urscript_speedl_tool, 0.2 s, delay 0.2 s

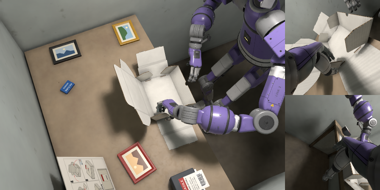R 261 1265 765, -24 95 -19, 15 -16 -98, 96, tips 15 -13 123, 21 105 125, 4 107 125, -13 107 121. L 106 1228 502, -35 93 -12, 32 0 -95, 33, tips 15 -23 124, 21 -71 125, 4 -71 125, -13 -72 122. Base. Camera 2092, 0 90 44, 100 0 0

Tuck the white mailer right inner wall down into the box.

speedl(in_tool([0.004, 0.041, 0.006, 0.00, 0.00, 0.00]), a=5) # right
rq_move(0) # right
set_thumb([0.000, 0.000, 0.000]) # right
set_index([0.000, 0.000, 0.000]) # right
set_middle([0.000, 0.000, 0.000]) # right
set_ring([0.000, 0.000, 0.000]) # right
speedl(in_tool([-0.007, 0.002, 0.014, 0.00, 0.00, 0.00]), a=5) # left
rq_move(165) # left
set_thumb([0.000, 0.000, 0.000]) # left
set_index([0.000, 0.000, 0.000]) # left
set_middle([0.000, 0.000, 0.000]) # left
set_ring([0.000, 0.000, 0.000]) # left
set_base([0.000, 0.000, 0.00])
